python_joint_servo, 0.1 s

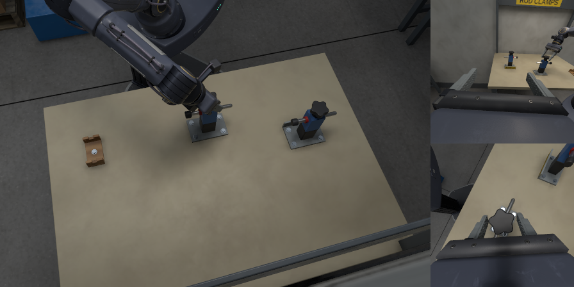R joints -91 -32 -107 94 -19 72 90, 395 -390 169, 14 49 -86, 96 -26 0, 63. L joints 40 -17 -5 133 69 77 49, 338 230 326, 69 -71 -16, -72 -69 -4, 110. Torso joints 533. Base. Camera 647 -891 1074, -17 39 -90, 87 50 5
right.servo_j([-1.596, -0.553, -1.869, 1.640, -0.336, 1.259, 1.563])
right.gripper.move(0.063)
left.servo_j([0.699, -0.295, -0.094, 2.329, 1.204, 1.336, 0.855])
left.gripper.move(0.110)
torso.move(0.533)
base.move(0.000, 0.000, 0.000)

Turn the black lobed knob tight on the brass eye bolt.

right.servo_j([-1.679, -0.509, -1.900, 1.641, -0.440, 1.293, 1.557])
